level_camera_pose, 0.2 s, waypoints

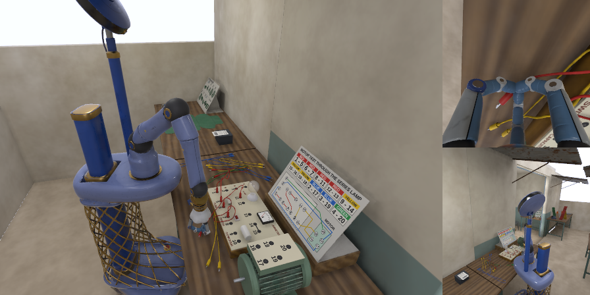R -85 890 823, 1 100 2, 99 -1 11, 0, tips 0 -7 131, 5 2 131, -4 7 131. Base. Camera 909, 0 48 88, 100 -1 0
R479723456501600502599499511000t500500500i500500500m500500500 B500500500

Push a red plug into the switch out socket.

R478726455500600500599500511014t500517486i479489478m520484478
